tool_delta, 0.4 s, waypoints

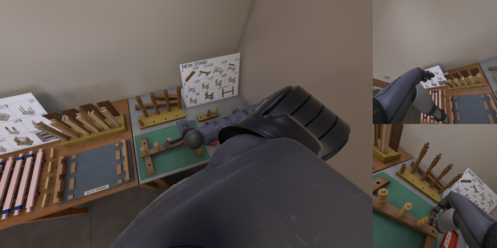R -24 651 295, -3 100 7, -30 -8 95, 0, tips 15 35 124, 17 55 126, 6 45 63, -10 43 56, -22 42 50. L -499 184 181, 0 100 0, 65 0 -76, 96, tips 15 12 123, 21 -106 124, 4 -106 125, -13 -107 122, -28 -104 102. Base. Head -41 62. Camera 800, 0 88 48, 100 0 0

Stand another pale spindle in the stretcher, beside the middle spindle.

R499499507500500500501t501508498i501492497m500500500r500500500l501499501 L500500500 B500500500 E501500
